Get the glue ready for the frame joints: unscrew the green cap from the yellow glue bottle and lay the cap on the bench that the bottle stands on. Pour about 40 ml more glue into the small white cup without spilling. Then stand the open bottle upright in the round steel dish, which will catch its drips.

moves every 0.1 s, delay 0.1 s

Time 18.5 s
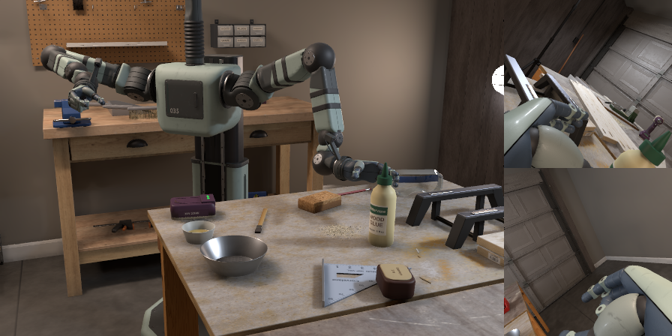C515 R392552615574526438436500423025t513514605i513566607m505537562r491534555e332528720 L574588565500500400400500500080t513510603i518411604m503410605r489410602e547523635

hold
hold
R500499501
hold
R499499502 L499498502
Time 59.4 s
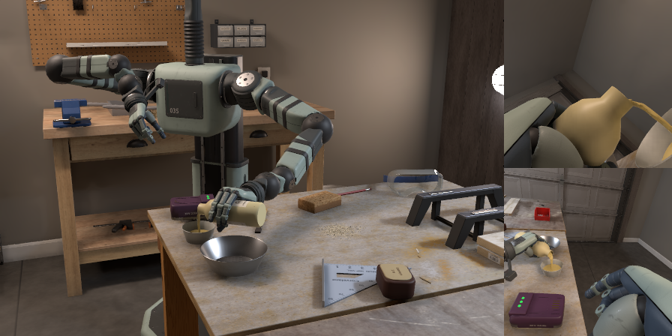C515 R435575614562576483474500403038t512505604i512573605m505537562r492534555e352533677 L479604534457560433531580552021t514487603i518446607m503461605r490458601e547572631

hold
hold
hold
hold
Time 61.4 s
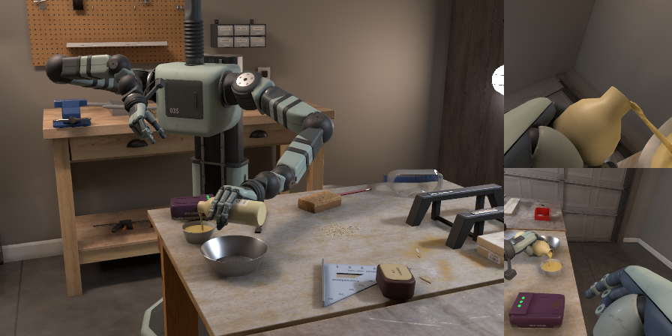C515 R435575614562576483474500403038t512505604i512573605m505537562r492534555e352533677 L479603534453560435526580554021t514487603i518446607m503461605r490458601e547572632

L497481503510499523500
L497480503510500523500
L496480503510500524500
L494483504510500523500e498506500
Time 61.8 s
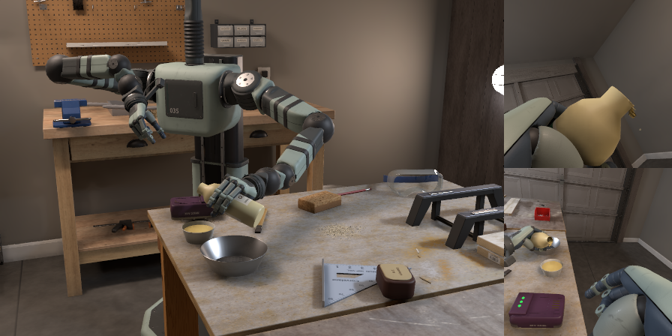C515 R435575614562576483474500403038t512505604i512573605m505537562r492534555e352533677 L478595534435549442499576565021t514487603i518446607m503461605r490458601e547572632

L494487504508500519500
L496491503506500513500
L498493502503500507500
hold
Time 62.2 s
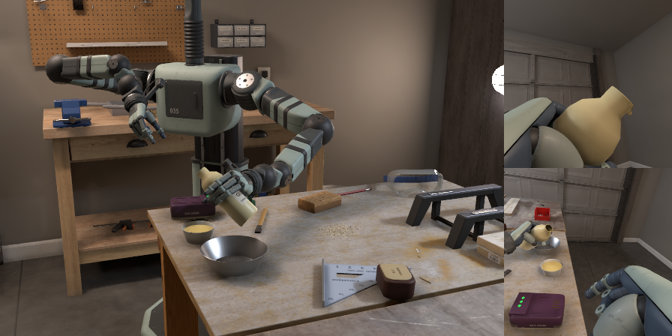C515 R435575614562576483474500403038t512505604i512573605m505537562r492534555e352533677 L475590535422535448479564574021t514487603i518446607m503461605r490458601e547573633

hold
hold
hold
hold
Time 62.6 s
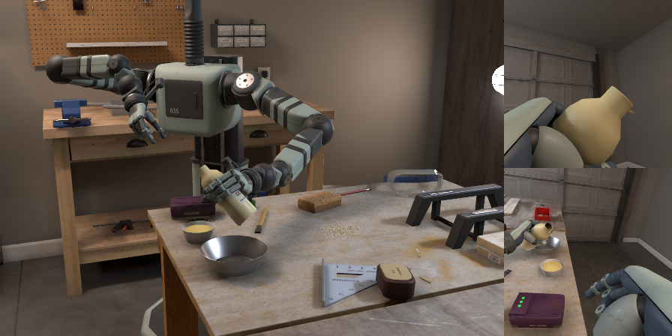C515 R435575614562576483474500403038t512505604i512573605m505537562r492534555e352533677 L475589535421534448477563575021t514487603i518446607m503461605r490458601e547573633

hold
hold
hold
hold
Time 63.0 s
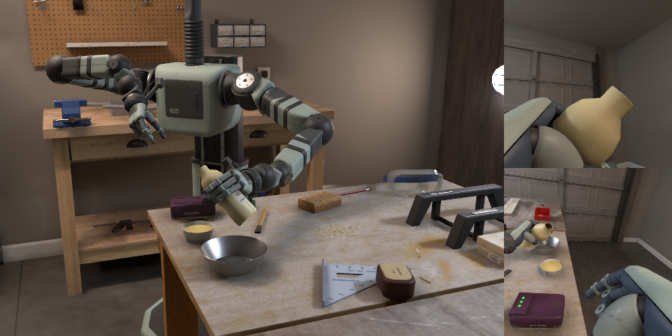C515 R435575614562576483474500403038t512505604i512573605m505537562r492534555e352533677 L475589535422534448478563575021t514487603i518446607m503461605r490458601e547573633

hold
L500496498501499502500
L501493494502497505500
L502488488503496509500
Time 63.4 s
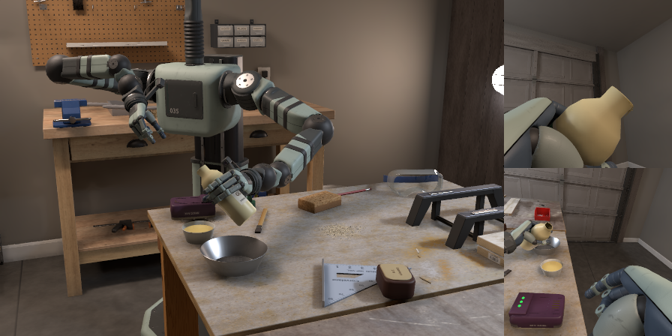C515 R435575614562576483474500403038t512505604i512573605m505537562r492534555e352533677 L475589535421533448476562575021t514487603i518446607m503461605r490458601e547573632

L503485483504494513500
L505484478506492516500
L506485475507491519500
L507487473508491520500
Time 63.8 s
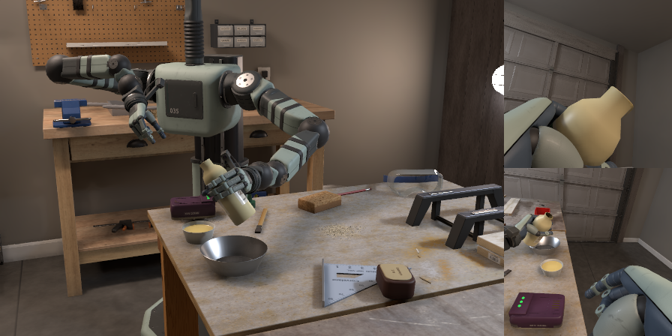C515 R435575614562576483474500403038t512505604i512573605m505537562r492534555e352533677 L477583527421522443459551576021t514487603i518446607m503461605r490458601e543575630

L508492474508491520500e477512490
L510495474507491520500e476511490
L510501475507491519500e475506488
L508505477506492517500e473504488
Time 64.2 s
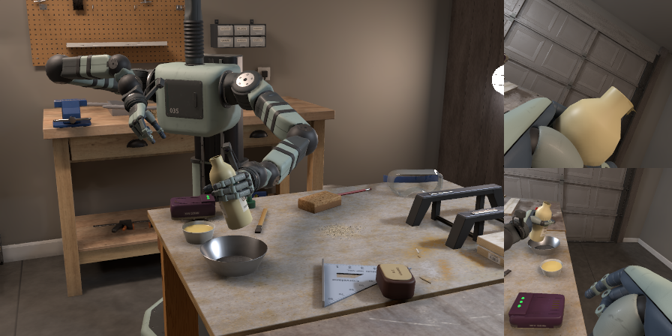C515 R435575614562576483474500403038t512505604i512573605m505537562r492534555e352533677 L481580514425504434437526574020t514487603i518446607m503461605r490458601e534579625

L506511479506493515500
L504517483505495511500
L503520488503496507500
L501521495501498504500
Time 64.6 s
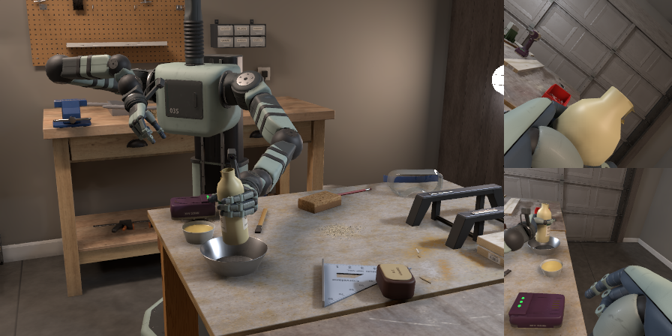C515 R435575614562576483474500403038t512505604i512573605m505537562r492534555e352533677 L484584504432494427427504568020t514487603i518446607m503461605r490458601e523581621

L500518499
L500513501501499500500
L500508502
L500504502
